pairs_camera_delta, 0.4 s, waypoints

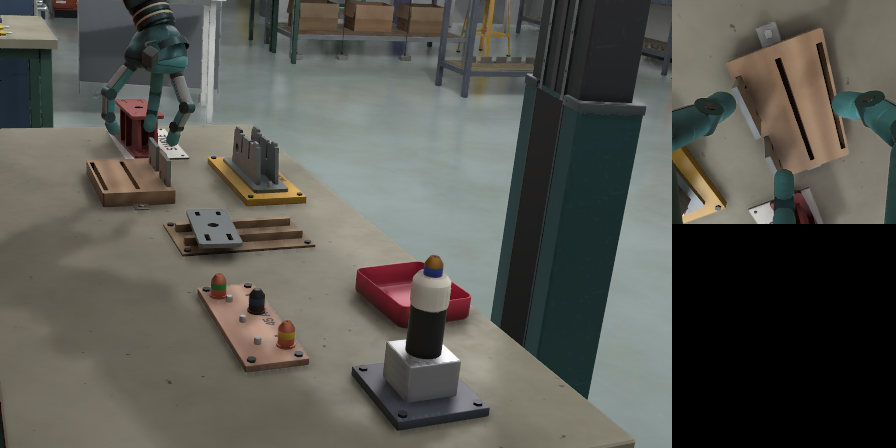R -295 -149 1416, -20 95 25, -88 -29 37, 84, tips 0 -50 153, 43 25 152, -44 25 152. Base. Camera 461, 8 -94 -33

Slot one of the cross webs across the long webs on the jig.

position x=+11 y=+18 z=+0 rotation rx=-1.1 ry=+10.4 rz=+4.2 grip=+1 thumb thumb_x=+0 thumb_y=-1 thumb_z=+0 index index_x=+0 index_y=+0 index_z=+0 middle middle_x=+0 middle_y=+0 middle_z=+0 | base forward=+0 left=+0 turn_left=+0.0
